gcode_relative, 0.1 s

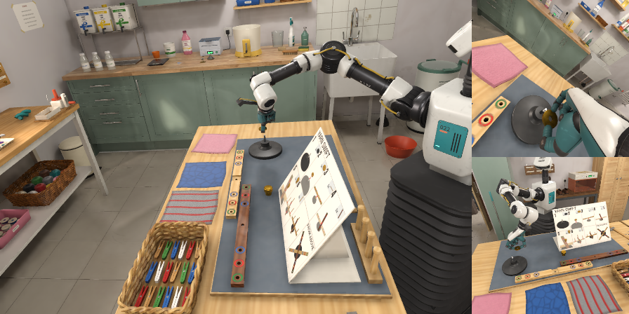R 367 -624 149, 3 -2 -100, -59 -81 0, 17, tips 17 25 107, 17 68 107, 6 45 63, -11 43 56, -22 42 51. Base. Camera 1059 416 770, -40 -76 -51, -85 51 -10

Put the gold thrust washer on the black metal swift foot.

G91 G1 X0.0 Y0.0 Z0.0 A0.0 B0.0 C0.0 S2.0
M100 (base) -5.7 -5.6 -0.3
